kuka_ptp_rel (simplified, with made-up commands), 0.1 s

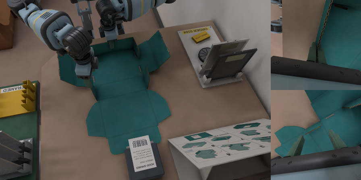R joints 118 17 -79 54 82 -96 -34, 663 -160 118, 0 1 -100, -94 34 0, 70. L joints 111 9 -87 93 81 -93 -9, 462 -28 52, 0 1 -100, 100 -5 0, 2. Torso joints 356. Base. Camera 1147 -126 799, -47 15 -87, 31 95 0

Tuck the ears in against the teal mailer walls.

R: PTP_REL {A1 -0.77, A2 -1.28, A3 -0.16, A4 -2.87, A5 -0.63, A6 1.08, A7 -0.92}
L: PTP_REL {A1 0.01, A2 -0.05, A3 -0.01, A4 -0.04, A5 0.00, A6 -0.01, A7 0.01}
L: GRIP(0.4)
